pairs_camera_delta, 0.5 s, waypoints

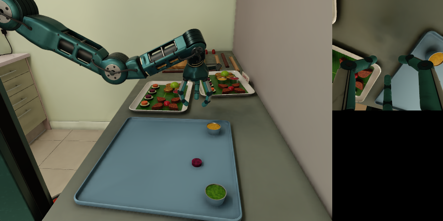R 114 -39 850, 6 88 47, -22 47 -86, 58, tips 0 -37 153, 33 19 152, -32 19 153. Base. Camera 427, -6 -89 -46

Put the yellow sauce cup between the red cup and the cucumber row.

position x=+44 y=+69 z=-115 rotation rx=+1.1 ry=+23.3 rz=+11.6 grip=-1 thumb thumb_x=+0 thumb_y=+0 thumb_z=-1 index index_x=+0 index_y=+0 index_z=+0 middle middle_x=+0 middle_y=+0 middle_z=-1 | base forward=+0 left=+0 turn_left=+0.0
